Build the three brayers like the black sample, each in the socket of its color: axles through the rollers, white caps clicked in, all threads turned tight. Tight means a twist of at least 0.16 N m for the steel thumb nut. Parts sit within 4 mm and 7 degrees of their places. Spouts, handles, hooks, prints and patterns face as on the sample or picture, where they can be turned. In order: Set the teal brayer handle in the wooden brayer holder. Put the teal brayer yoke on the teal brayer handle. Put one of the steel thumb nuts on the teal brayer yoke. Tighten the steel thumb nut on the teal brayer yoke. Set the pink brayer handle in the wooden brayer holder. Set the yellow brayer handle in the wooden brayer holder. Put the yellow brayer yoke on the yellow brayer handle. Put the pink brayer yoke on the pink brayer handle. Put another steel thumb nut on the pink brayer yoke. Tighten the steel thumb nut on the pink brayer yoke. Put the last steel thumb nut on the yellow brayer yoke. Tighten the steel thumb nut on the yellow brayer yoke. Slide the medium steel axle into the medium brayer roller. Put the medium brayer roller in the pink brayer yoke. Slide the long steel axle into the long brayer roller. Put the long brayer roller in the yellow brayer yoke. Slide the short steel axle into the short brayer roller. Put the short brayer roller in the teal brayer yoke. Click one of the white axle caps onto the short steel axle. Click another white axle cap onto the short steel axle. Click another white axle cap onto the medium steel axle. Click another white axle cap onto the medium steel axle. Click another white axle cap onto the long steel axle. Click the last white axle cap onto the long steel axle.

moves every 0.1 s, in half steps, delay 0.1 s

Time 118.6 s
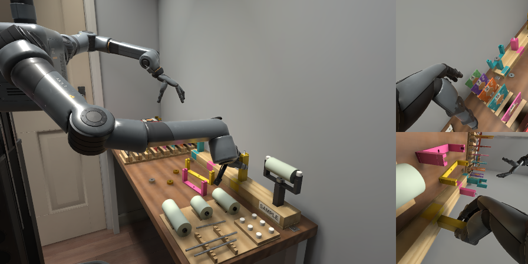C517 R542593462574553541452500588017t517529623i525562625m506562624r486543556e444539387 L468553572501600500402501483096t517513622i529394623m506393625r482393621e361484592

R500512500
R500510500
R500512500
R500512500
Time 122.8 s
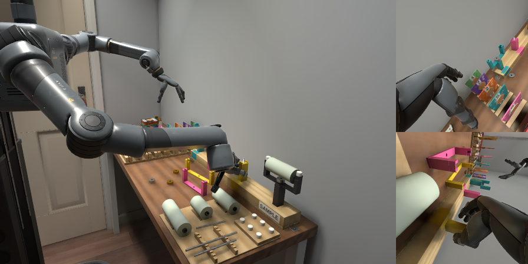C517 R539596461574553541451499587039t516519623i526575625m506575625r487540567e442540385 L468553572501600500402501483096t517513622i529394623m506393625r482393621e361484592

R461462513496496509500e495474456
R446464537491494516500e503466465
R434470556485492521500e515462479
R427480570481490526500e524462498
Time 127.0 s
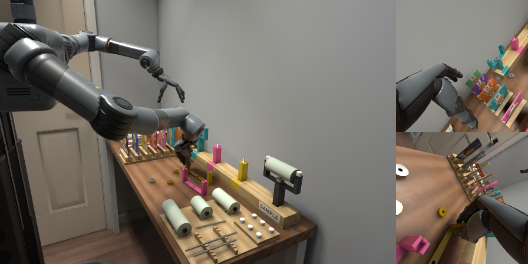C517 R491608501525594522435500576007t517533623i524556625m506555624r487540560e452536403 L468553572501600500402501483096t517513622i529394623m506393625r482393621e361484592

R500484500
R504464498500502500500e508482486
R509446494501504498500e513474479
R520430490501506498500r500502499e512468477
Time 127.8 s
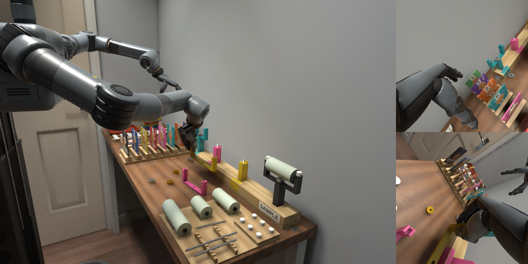C517 R499586497526594521440499580007t517533623i524556625m506555624r486543556e456525397 L468553572501600500402501483096t517513622i529394623m506393625r482393621e361484592

R574444463500510500500
R579452459500510500500
R583460457498510499500
R583472457498510499500
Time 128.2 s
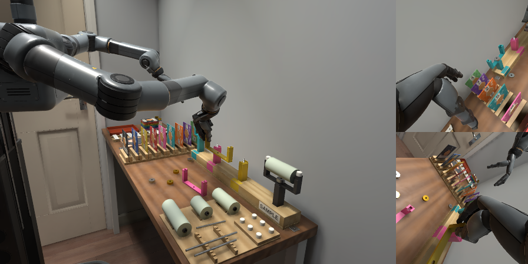C517 R516575489528594519446499584007t517533623i524556625m506555624r486543556e458520398 L468553572501600501402501483096t517513622i529394623m506393625r482393621e361484592

R579484459500510500500
R568500465500508500500
R552510473500506500500
R529512487
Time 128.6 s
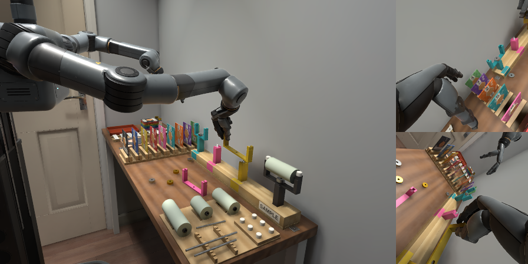C517 R532573481529594517452499588007t517533623i524556625m506555624r486543556e460518404 L468553572501600501402501483096t517513622i529394623m506393625r482393621e361484592

R512508494498502499500
hold
R500502497
hold
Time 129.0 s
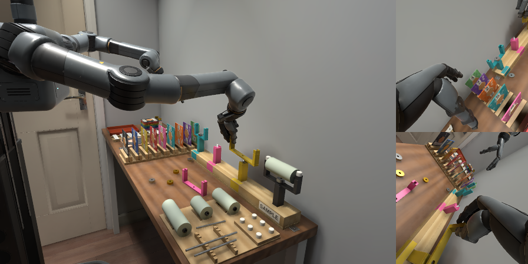C517 R534574480529594517453499588007t517533623i524556625m506555624r486543556e461518406 L468553572501600501402501483096t517513622i529394623m506393625r482393621e361484592

hold
R500502503498490499500
R500504503497484500500
R500502503497488500500
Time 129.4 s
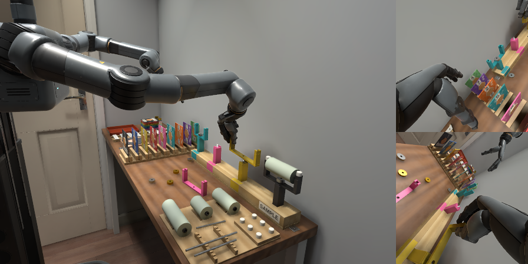C517 R534575480528594517447500585007t517533623i524556625m506555624r486543556e461517409 L468553572501600501402501483096t517513622i529394623m506393625r482393621e361484592

hold
hold
hold
hold
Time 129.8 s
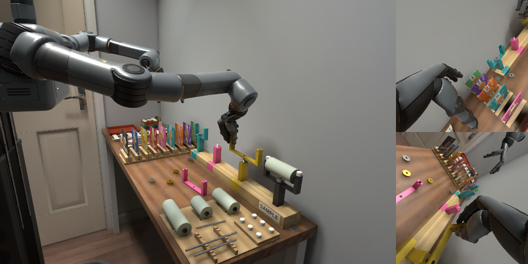C517 R534575480528594517446501584007t517533623i524556625m506555624r486543556e461517410 L468553572501600501402501483096t517513622i529394623m506393625r482393621e361484592

hold
hold
R500504500
R498508499501500498500
R498510499
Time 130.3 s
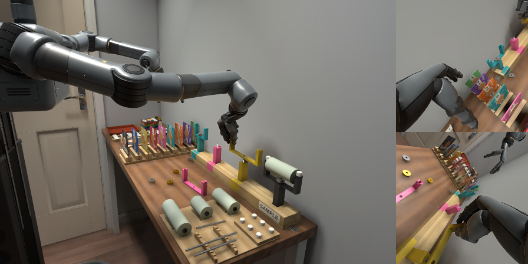C517 R534576480528594517446501584007t517533623i524556625m506555624r486543556e461517410 L468553572501600500402501483096t517513622i529394623m506393625r482393621e361484592

R498510499504500495500
R496508499505500489500e494508468
R494508495507500488500
R492510494505500489500
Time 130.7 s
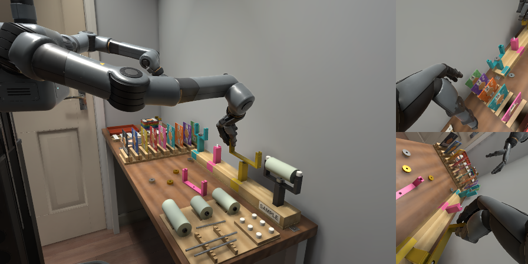C517 R534578479534592520446501584007t517533623i524556625m506555624r486543556e460519405 L468553572501600500402501483096t517513622i529394623m506393625r482393621e361484592

R497508498
R502508501498500503500
R506506505495500511500
R508504506493500512500
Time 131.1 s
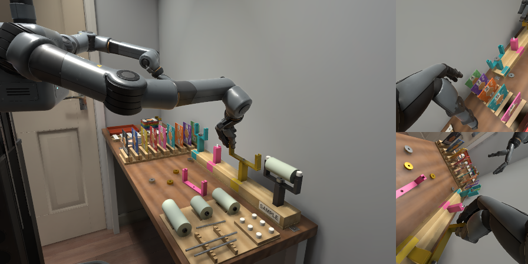C517 R534580479533592520446501584007t517533623i524556625m506555624r486543556e460519406 L468553572501600501402501483096t517513622i529394623m506393625r482393621e361484592

R505502504495500511500
R502500501
hold
hold
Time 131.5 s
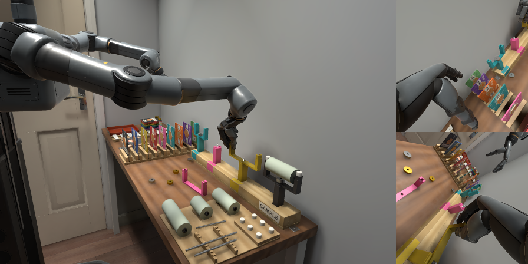C517 R534580480528594518446500584007t517533623i524556625m506555624r486543556e461518412 L468553572501600500402501483096t517513622i529394623m506393625r482393621e361484592

hold
Rt501510497i500495498m500495498
Rt499500500i500499500m500499500
Rt500499500i500501500m500501500
Rt500499500i500502500m500502500
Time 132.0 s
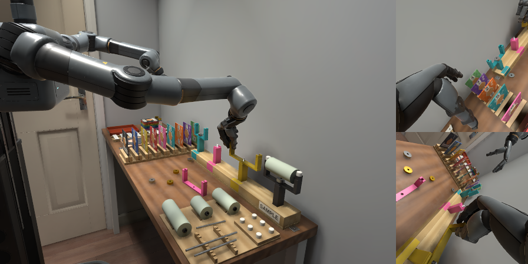C517 R534580480529594518446501584009t517531624i524557625m506556625r486543556e461518411 L468553572501600500402501483096t517513622i529394623m506393625r482393621e361484592

Rt500499500i500502500m500502500
Rt500498500i500503500m500503500
Rt500495500i501506500m500508500r500498504
Rt500496500r500497506
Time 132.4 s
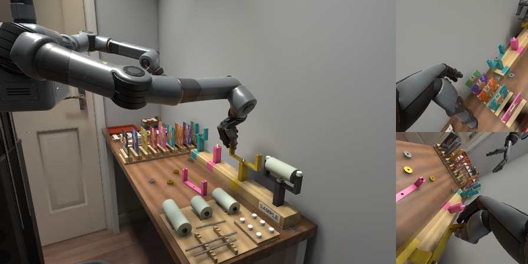C517 R534580480529594518446501584013t517530624i525560625m506559625r486543556e461518411 L468553572501600501402501483096t517513622i529394623m506393625r482393621e361484592

Rt500499500r500498507
Rt500502500i500502500r500499506
Rt500502500r500500505
hold
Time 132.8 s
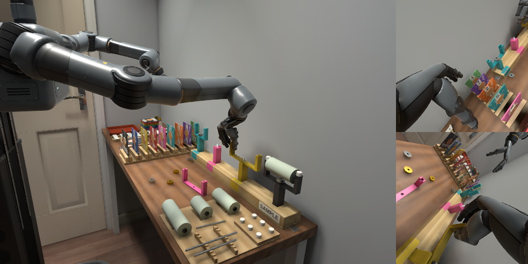C517 R534580480529594518446501584021t517528624i525565625m506565625r487540564e461518411 L468553572501600500402501483096t517513622i529394623m506393625r482393621e361484592

hold
R500494500t500495500i500505500m500505500
R498486499t500490500i501510500m500510500
R500476497
